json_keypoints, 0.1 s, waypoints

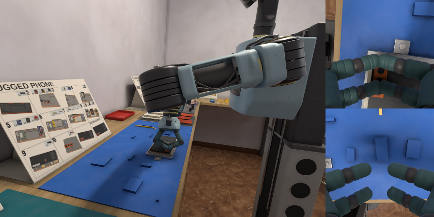R 362 -228 86, 26 -1 -97, -2 -100 0, 17, tips 19 -17 109, 19 17 109, -19 17 110, -19 -18 109. L 338 79 24, -5 29 -96, 99 11 -2, 0, tips 19 4 109, 19 -6 109, -19 -5 106, -19 6 106. Base. Camera 238 708 326, 20 -96 -21, -97 -21 6
{"right": {"points": [331.1, -227.5, 201.7, 362.8, -209.4, 85.9, 362.0, -246.8, 85.9], "thumb": [18.6, -17.0, 109.4], "index": [18.6, 16.7, 109.1], "middle": [-18.6, 17.3, 109.6], "ring": [-18.6, -17.5, 109.2]}, "left": {"points": [343.9, 45.1, 138.8, 348.1, 80.5, 23.8, 328.3, 78.3, 24.1], "thumb": [18.6, 4.4, 109.1], "index": [18.6, -6.0, 109.3], "middle": [-18.6, -4.7, 106.3], "ring": [-18.6, 5.6, 106.3]}, "base": [0.0, 0.0, 0.000]}

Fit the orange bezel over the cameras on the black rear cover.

{"right": {"points": [331.7, -228.1, 201.6, 363.6, -209.9, 85.8, 362.6, -247.3, 85.7], "thumb": [18.6, -16.9, 109.4], "index": [18.6, 16.8, 109.2], "middle": [-18.6, 17.6, 110.4], "ring": [-18.6, -17.6, 109.1]}, "left": {"points": [345.2, 40.9, 137.0, 349.1, 77.6, 22.4, 329.2, 75.4, 22.8], "thumb": [18.6, -2.1, 104.3], "index": [18.6, 3.4, 102.3], "middle": [-18.6, 3.0, 101.8], "ring": [-18.6, -2.1, 101.9]}, "base": [0.2, 0.0, 0.000]}
